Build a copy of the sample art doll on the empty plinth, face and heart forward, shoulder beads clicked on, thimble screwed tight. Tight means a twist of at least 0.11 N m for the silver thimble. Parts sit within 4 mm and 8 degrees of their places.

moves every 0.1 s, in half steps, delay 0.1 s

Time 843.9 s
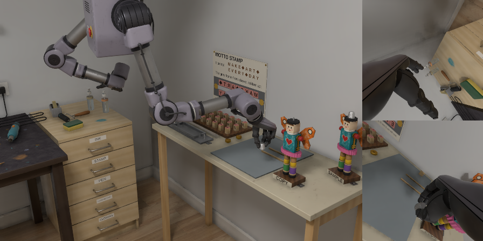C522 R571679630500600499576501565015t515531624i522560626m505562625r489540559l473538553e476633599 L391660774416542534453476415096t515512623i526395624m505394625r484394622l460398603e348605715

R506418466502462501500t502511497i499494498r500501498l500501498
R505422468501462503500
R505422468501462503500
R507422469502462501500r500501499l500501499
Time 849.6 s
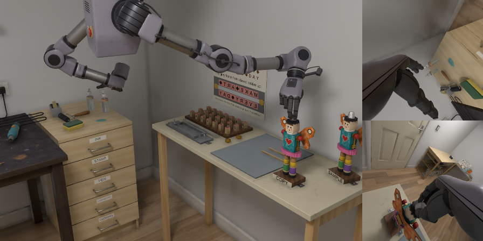C522 R595644608501600499457500410016t515530624i522559625m505562625r488543556l472540550e525592627 L391660774416542534453476415096t515512623i526395624m505394625r484394622l460398603e348605715

Rt500499500i500500499m500501500
Ri500501500
R500502500500496500500t500499500i500501500m500501500
R500502500500476500500i500501500m500501500
R500502500500450500500t500497500i500503500m500503500
R499502502500424500500t500496500i500504500m500504500
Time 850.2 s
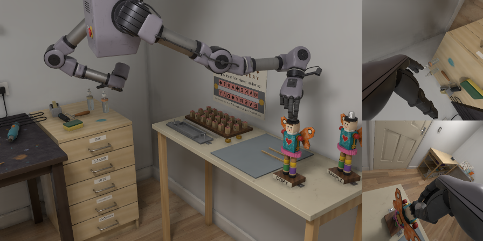C522 R596644608501600500463500407019t515528624i522561625m505563625r488543556l472540550e523595626 L391660774416542534453476415096t515512623i526395624m505394625r484394622l460398603e348605715

R502502501500404500500t500497500m500502500
R500500500500394500500t500499500i500501500
R498498499500392500500t500501500i500502500r500499502l500499502
R498498499501392498500m500501500r500498506l501498505
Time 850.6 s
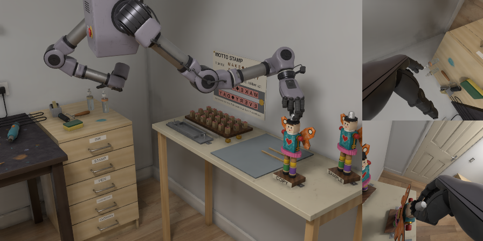C522 R595644609500600501526501403026t515525624i522565625m505566625r488543556l472540550e510613623 L391660774416542534453476415096t515512623i526395624m505394625r484394622l460398603e348605715

R500500500501390498500r500497507l501497506
R500500500501392498500i500501500r500498506l500499505
R500498500501392498500r500499504l500500504
R501498498501394498500
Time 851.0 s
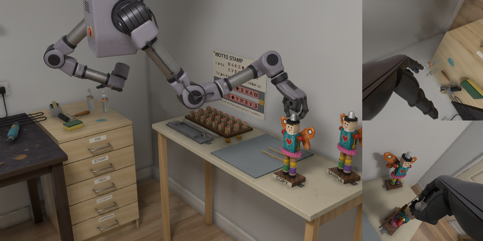C522 R595644609499600500591501458026t515526624i522567625m505567625r489540564l473538557e497624607 L391660774416542534453476415096t515512623i526395624m505394625r484394622l460398603e348605715

R501498498501392498500r500500502
R500498500503390499500l500500501
R498498499504392500500
R501498498504392500500
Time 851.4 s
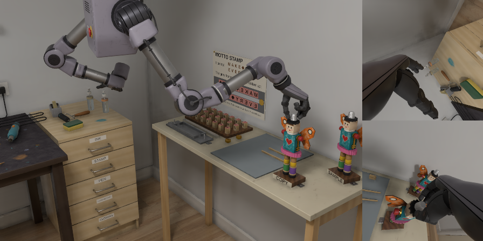C522 R595645609499600499597501524026t515526624i522567625m505567625r489540566l473538559e497623592 L391660774416542534453476415096t515512623i526395624m505394625r484394622l460398603e348605715

R501496498503394499500
R501496498502390501500
R501498498502390501500
R502498497502392501500
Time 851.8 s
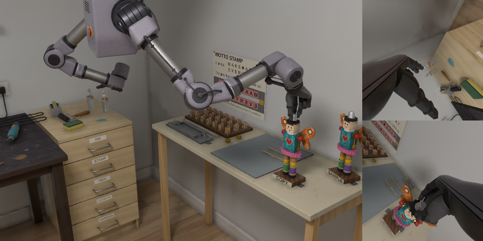C522 R595645609500600499544501590026t515526624i522567625m505567625r489540566l473538560e510610584 L391660774416542534453476415096t515512623i526395624m505394625r484394622l460398603e348605715

R501498498502396501500
R502496501501410503500
R501496503501432503500
R499496502501462503500
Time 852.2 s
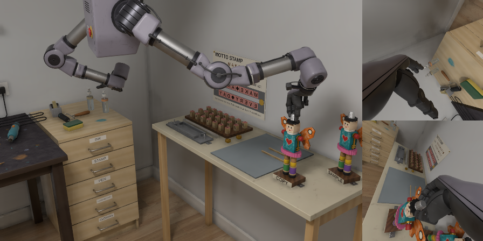C522 R595645608501600500483500598026t515526624i522567625m505567625r489540566l473538560e523596594 L391660774416542534453476415096t515512623i526395624m505394625r484394622l460398603e348605714

R497496501
hold
hold
Rt500502500m500499500
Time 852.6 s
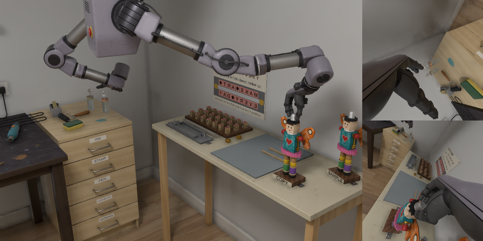C522 R595644609500600500466500594026t515526624i522567625m505567625r489540566l473538560e528589598 L391660774416542534453476415096t515512623i526395624m505394625r484394622l460398603e348605714

R501498498498498499500t500505500i500496500m500496500
hold
R500498500500504500500t500505500m500496500
R500500500500524500500i500496500m500496500
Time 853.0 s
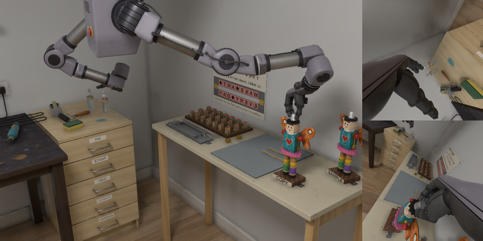C522 R595644608500600499466501594019t515530624i522564625m505564625r489540566l473538560e529589598 L391660774416542534453476415096t515512623i526395624m505394625r484394622l460398603e348605715

R500502500500550500500t500504499i500499500m500499500r500500499
R498502499500578500500t501508497i500497499m500498499r500500497l500500497
R498502499500598500500t502511496i500496498m500497498
R499502502503606499500t502511496i500494498m500495498r500500497
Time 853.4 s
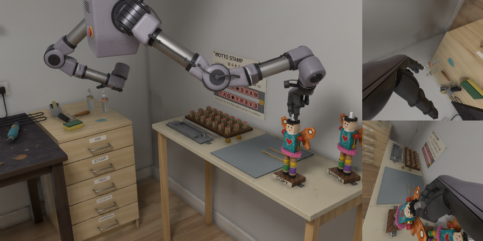C522 R595644608500600498507502600016t515532624i522564625m505563625r489540564l473538558e520601591 L391660774416542534453476415096t515512623i526395624m505394625r484394622l460398603e348605715

R500500504503606499500t501511497m500495498r500500497l500500498
R499500502503608499500i499493498r500500497l500500498
R501500503501610498500m500495498r500500497l500500498
R502500501501610498500t502512497r500501497l500500498
